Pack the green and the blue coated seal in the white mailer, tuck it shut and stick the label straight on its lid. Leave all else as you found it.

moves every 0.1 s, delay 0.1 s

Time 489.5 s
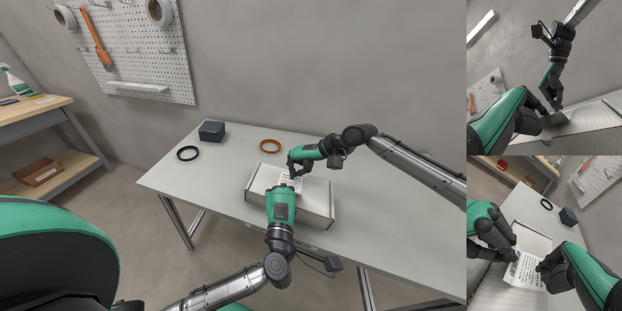C540 R545600343500600500422500563000t514548618i526550626m503547624r490541561l479540555e602558255 L536598327534553578503582443000t515457623i517450625m506455563r490457556l478459551e439608252

R496515502 Lt500501500i500499500e498499511
R498513501m501500500 L500498500i498498500
R500509500 Lt498501499
Lt500502500i499498500
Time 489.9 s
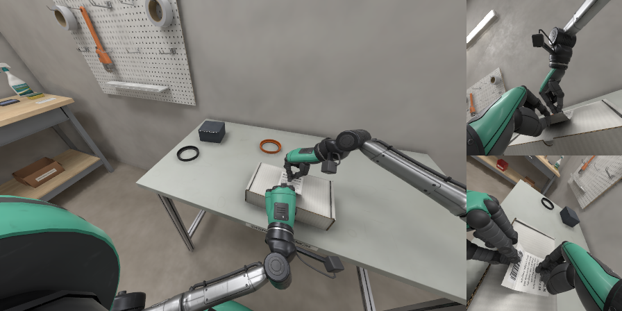C540 R544604344500600501422499563000t514547618i525548625m504547624r490541561l479540555e601559256 L536598327534553578503582443000t515459623i517447626m506455563r490457556l478459551e438608256

Rt495497501 Lt500506500i499493499m500500502r500501501l500501501
Lt500510501i499490499r500501502l500501503
Rm500501501 Lt500511501i499492500m500501507r500502506l501502506
Ri501502501 Lt500509501m500501504r500501504l501501505
